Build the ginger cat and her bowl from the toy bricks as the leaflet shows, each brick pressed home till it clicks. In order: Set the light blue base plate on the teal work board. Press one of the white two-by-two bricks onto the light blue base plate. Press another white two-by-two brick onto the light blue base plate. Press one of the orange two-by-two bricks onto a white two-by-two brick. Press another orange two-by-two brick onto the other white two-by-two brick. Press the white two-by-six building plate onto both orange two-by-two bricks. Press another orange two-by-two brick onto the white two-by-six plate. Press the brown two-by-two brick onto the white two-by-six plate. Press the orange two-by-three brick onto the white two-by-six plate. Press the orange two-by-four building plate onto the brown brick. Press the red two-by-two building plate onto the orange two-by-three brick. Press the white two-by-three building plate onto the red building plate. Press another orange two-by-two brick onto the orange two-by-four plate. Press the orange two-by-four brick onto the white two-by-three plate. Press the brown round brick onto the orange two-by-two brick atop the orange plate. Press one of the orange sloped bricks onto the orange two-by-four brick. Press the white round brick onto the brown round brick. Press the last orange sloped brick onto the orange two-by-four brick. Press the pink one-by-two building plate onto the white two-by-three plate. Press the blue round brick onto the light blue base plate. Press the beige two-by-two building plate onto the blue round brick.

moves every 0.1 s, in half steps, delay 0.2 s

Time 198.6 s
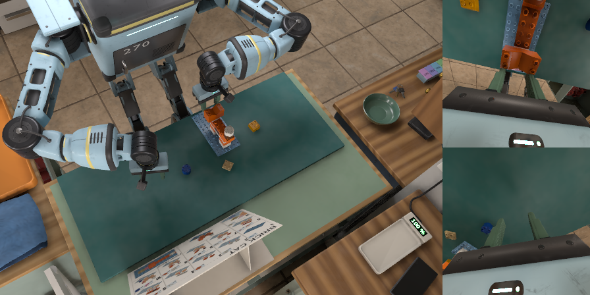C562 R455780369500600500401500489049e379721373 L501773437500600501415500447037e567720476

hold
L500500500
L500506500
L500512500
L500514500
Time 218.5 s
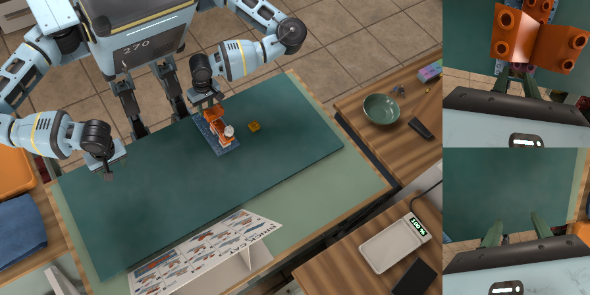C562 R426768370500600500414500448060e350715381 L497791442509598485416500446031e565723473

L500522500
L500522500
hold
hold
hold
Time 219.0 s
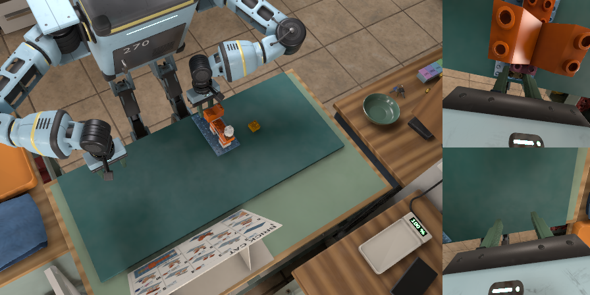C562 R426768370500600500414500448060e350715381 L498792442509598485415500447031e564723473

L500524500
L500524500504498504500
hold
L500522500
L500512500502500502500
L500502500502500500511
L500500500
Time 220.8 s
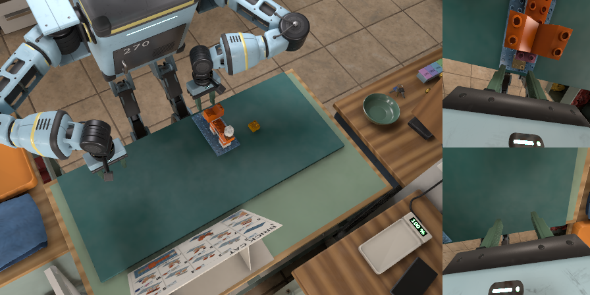C562 R426768369500600500414500448060e350715381 L499779447508599486415499447059e569713479

L603472538510500505500
L605478536510500505500
L603480534508498505500
L593482531508498503500
L582484526508500503500
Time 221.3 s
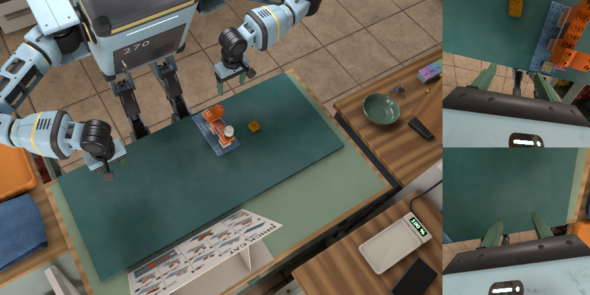C562 R426768370500600500414500448060e350715381 L525769457503600495416500446080e580708516

L558488518
L535494511504500502500
L516498505
hold
hold
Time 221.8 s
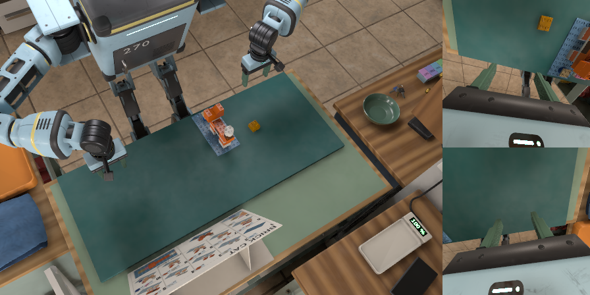C562 R426768370500600500414500448060e350715381 L542766463499600500416499446080e580707530

hold
hold
hold
hold
hold
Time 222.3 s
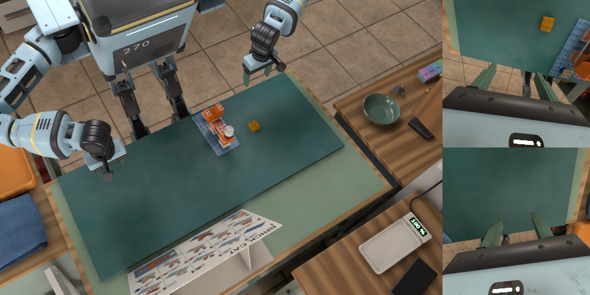C562 R426768370500600500414500448060e350715381 L542766463500600500416500446080e580707530

hold
hold
hold
hold
hold
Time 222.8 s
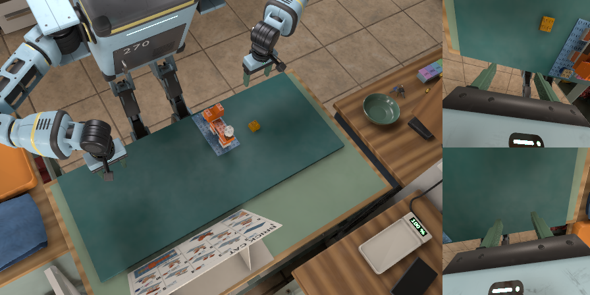C562 R426768369500600500414500448060e350715381 L542766463500600500416500446080e580707530

done
